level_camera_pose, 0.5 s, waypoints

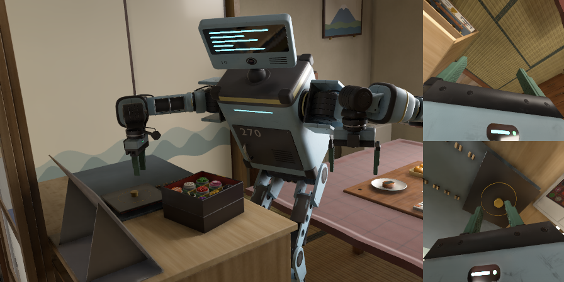R -288 480 1438, 0 100 1, -20 1 -98, 49. L 390 425 1166, 0 100 -1, 93 0 -38, 110. Base. Camera 613, -2 26 97, 100 6 0
R428620610500600501480501402049 L598606542500600499593500462110 B500500500

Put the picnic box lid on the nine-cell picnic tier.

R421637608500600501482501402049 L598606541
